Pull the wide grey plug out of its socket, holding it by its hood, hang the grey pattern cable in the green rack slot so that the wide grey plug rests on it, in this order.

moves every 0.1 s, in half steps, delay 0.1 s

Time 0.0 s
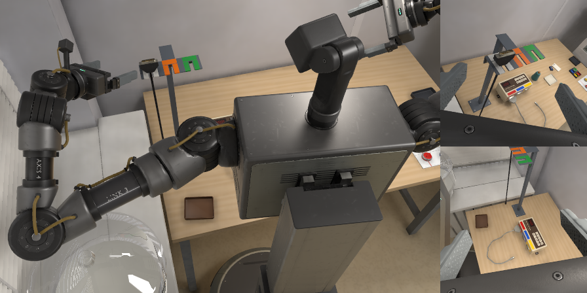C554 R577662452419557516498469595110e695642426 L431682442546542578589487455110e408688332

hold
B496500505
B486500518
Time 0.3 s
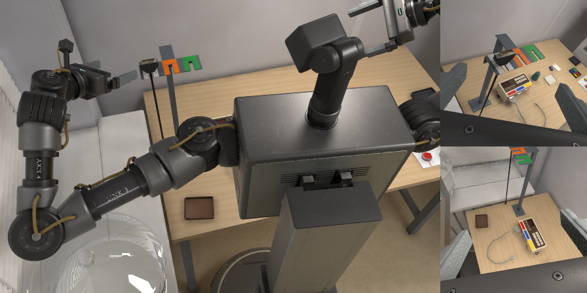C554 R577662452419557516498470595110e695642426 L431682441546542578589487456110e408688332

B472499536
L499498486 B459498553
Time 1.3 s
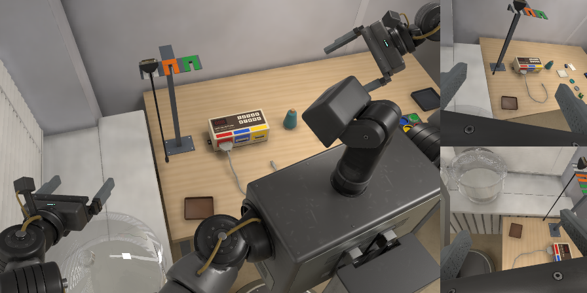C554 R562662415418557487465469588110e681642434 L428682355515542589599487489110e445688246

R495502512 L495504515
hold
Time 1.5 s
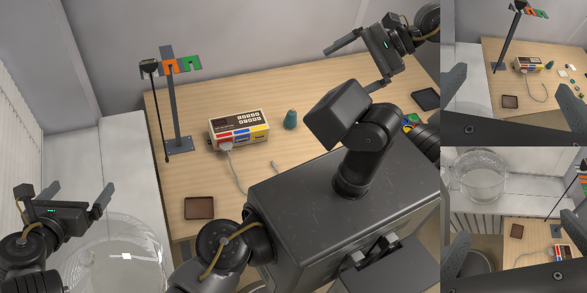C554 R561662417419557487465469589110e681642434 L428682357516542589599487489110e445688246

hold
hold
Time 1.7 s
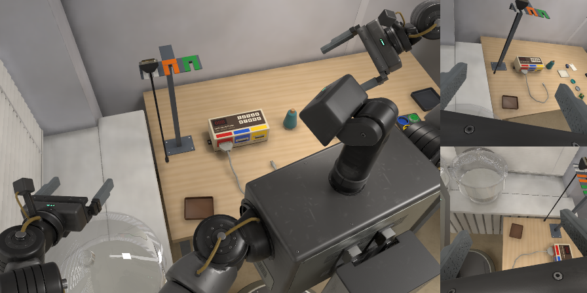C554 R561662418419557487465470589110e681642434 L427683358516543589598486489110e444688247

hold
hold
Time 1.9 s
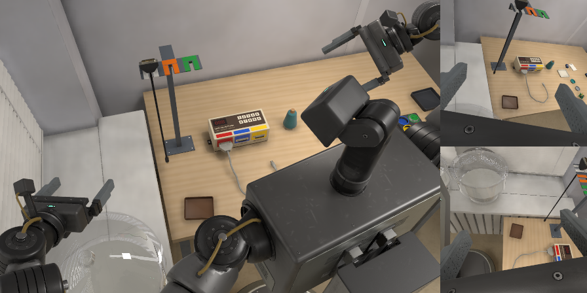C554 R562662417419557487465469588110e681642434 L428682357516542589599487489110e444688246

L498500504
R500502506
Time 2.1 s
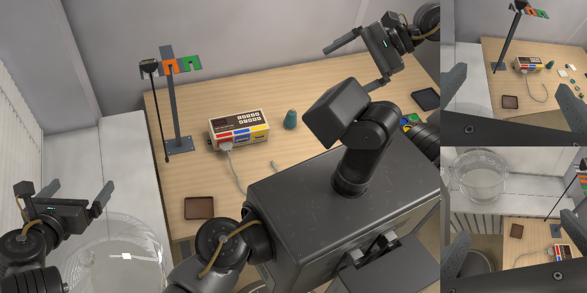C554 R561662417419557487465469589110e681642434 L428682357516542589598487489110e444688246

hold
hold
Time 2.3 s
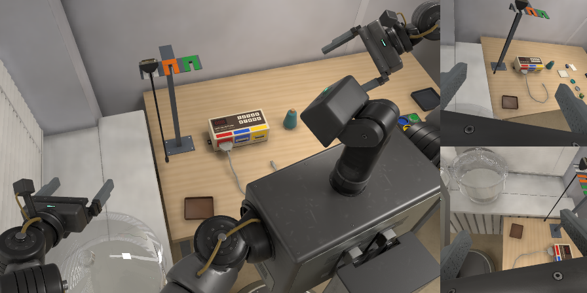C554 R561662418419557487465470589110e681643434 L427682357516542589598487489110e444688247

R500504497 L502504496
R499518498e498516501 L500520497e500518500
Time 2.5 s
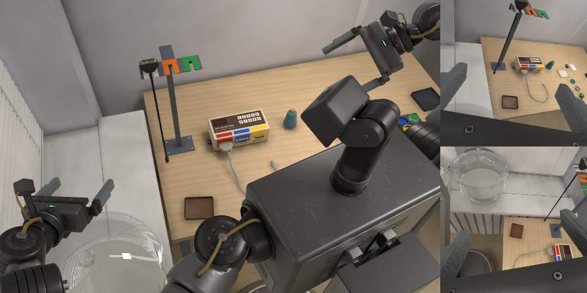C554 R562662417419557487465469589110e681643434 L428682357516542589598487489110e444688246

R498538501e500534500 L498538501e502536499
R498554501e501550502 L500552503e502548499
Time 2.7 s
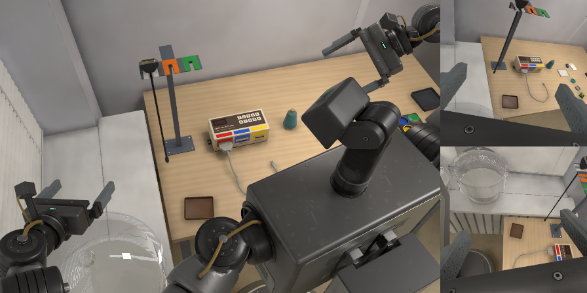C554 R562666417419557487465470589110e681645434 L428686357516542589598487489110e445691246

R498554501e501550502 L500552503e503548497
R502550499e500550500 L500550500e502550499
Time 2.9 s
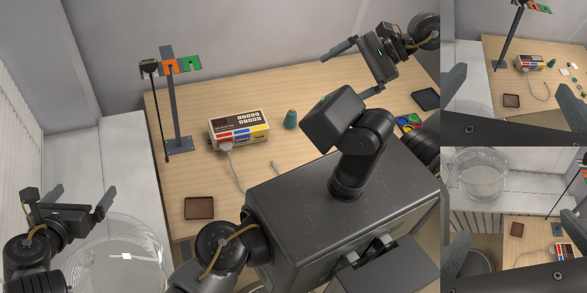C554 R561671417419557487465470589110e681650434 L428691357516542589598487489110e445696246

R502548499e500550500 L502550499e500550500
R502546499e500548500 L502548499e500550500
